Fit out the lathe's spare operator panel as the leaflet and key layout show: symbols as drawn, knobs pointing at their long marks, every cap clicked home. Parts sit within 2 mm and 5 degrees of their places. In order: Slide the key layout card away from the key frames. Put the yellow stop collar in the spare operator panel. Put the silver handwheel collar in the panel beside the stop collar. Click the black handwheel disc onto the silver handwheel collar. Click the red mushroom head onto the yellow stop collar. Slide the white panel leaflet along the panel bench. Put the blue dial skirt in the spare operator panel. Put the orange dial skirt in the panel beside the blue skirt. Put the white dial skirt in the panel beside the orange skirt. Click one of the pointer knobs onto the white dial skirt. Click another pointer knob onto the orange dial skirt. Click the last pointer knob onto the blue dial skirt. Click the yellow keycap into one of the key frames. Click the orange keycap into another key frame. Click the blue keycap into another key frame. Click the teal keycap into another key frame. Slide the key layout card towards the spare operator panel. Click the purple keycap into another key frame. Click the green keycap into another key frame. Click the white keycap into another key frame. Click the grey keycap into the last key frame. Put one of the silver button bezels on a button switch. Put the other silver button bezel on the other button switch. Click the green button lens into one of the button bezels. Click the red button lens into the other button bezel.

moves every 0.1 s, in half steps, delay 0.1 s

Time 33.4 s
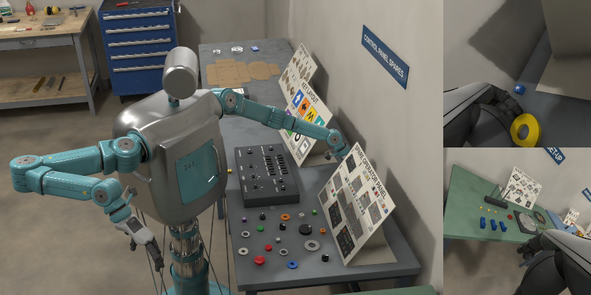C531 R425741507500600500575500433096t515488623i521606624m504606625e339691549 L626817686500600500411500546053t515488624i524420625m507420625e539742707

Lm500504500
Lt500499500i500500501m500500501
Lt501495500i500501500m500501500
Lt501494500
Lt501493500i500503500m500502500
Lm500503500
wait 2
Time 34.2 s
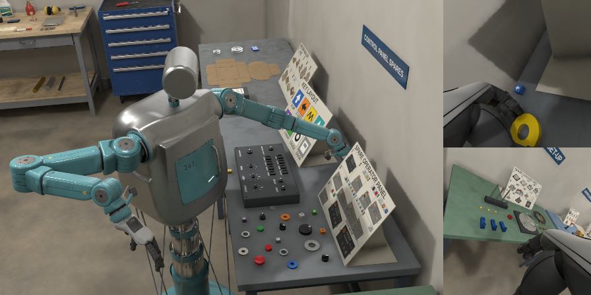C531 R425741507500600500575500433096t515488623i521606624m504606625e339691549 L626817686500600500411500546050t515487625i524422626m507422625e539742707

hold
L498498501
L498482501500504500500
L491466504500508500500
L479454509500516500500
L466452512500522500500
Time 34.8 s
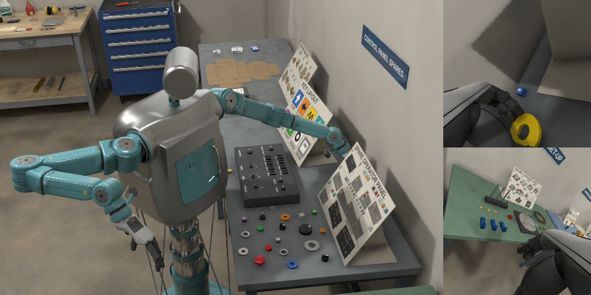C531 R425741507500600500575500433096t515488623i521606624m504606625e339691549 L625813686500600500412500548050t515487625i524422626m507421626e538741711

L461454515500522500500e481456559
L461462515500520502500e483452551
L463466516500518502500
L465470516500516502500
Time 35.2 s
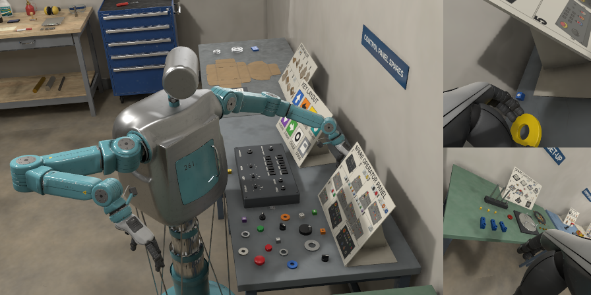C531 R425741507500600500575500433096t515488623i521606624m504606625e339691549 L617804689500600501420500561049t515486625i524422626m507421626e534732723

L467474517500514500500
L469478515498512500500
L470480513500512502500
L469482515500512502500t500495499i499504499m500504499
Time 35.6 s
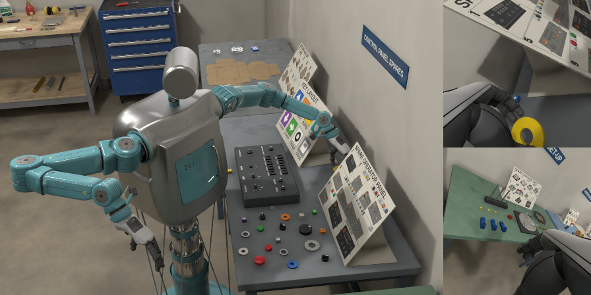C531 R425741507500600500575500433096t515488623i521606624m504606625e339691549 L610799692501600500427500569044t516483625i524424626m507423625e531725730

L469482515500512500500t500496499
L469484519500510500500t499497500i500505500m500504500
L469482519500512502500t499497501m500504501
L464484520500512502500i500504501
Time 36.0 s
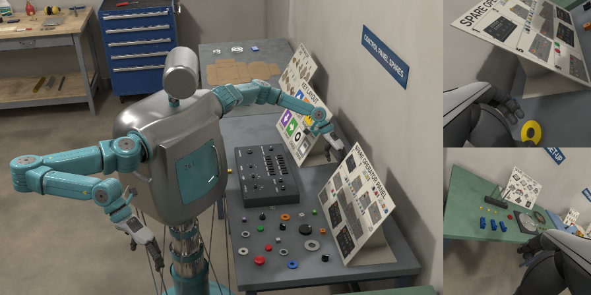C531 R425741507500600500575500433096t515488623i521606624m504606625e339691549 L604795696501600500433500574035t516478624i523428625m507427625e525724734

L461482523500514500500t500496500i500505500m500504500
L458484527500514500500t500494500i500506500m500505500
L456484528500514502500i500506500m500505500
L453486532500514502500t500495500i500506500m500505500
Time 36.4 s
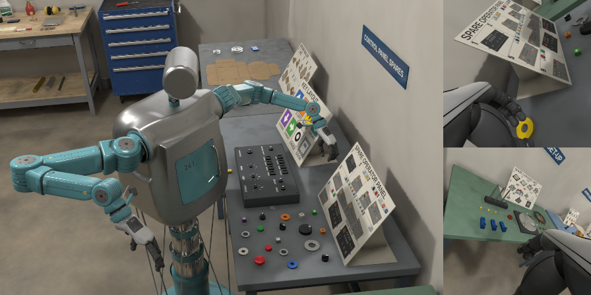C531 R425741507500600500575500433096t515488623i521606624m504606625e339691549 L596791700500600500441500580025t515474625i524434626m507432625e517726738

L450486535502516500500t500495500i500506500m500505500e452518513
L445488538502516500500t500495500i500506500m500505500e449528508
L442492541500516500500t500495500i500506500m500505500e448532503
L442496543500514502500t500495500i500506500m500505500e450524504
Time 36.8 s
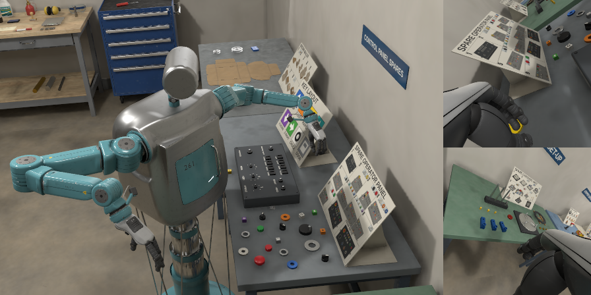C531 R425741507500600500575500433096t515488623i521606624m504606625e339691549 L585788708500600501450500587012t515468625i524441626m507439625e507730741

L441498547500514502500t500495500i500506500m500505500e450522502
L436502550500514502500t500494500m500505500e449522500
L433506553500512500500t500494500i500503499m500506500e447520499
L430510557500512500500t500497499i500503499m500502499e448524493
